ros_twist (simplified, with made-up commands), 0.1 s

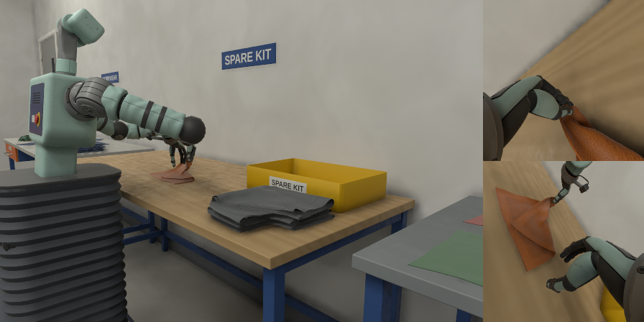R 446 -49 102, 6 3 -100, 91 42 7, 47, tips 13 9 104, 18 69 105, 4 69 105. L 666 217 58, -10 -5 -99, -90 -42 11, 0, tips 11 -33 105, 18 -40 105, 3 -42 105. Base. Camera -288 -1369 349, 63 76 -16, 77 -63 0

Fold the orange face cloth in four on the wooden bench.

right_twist: {linear: {x: 0.000, y: 0.000, z: 0.000}, angular: {x: 0.00, y: 0.00, z: 0.00}}
right_gripper: {position: 0.047}
right_thumb: {thumb_x: 0.000, thumb_y: 0.000, thumb_z: 0.000}
right_index: {index_x: 0.000, index_y: 0.000, index_z: 0.000}
right_middle: {middle_x: 0.000, middle_y: 0.000, middle_z: 0.000}
left_twist: {linear: {x: 0.000, y: 0.000, z: 0.000}, angular: {x: 0.00, y: 0.00, z: 0.00}}
left_gripper: {position: 0.000}
left_thumb: {thumb_x: -0.010, thumb_y: 0.054, thumb_z: 0.050}
left_index: {index_x: 0.010, index_y: -0.059, index_z: 0.042}
left_middle: {middle_x: -0.008, middle_y: -0.054, middle_z: 0.019}
cmd_vel: {linear: {x: 0.000, y: 0.000}, angular: {z: 0.00}}
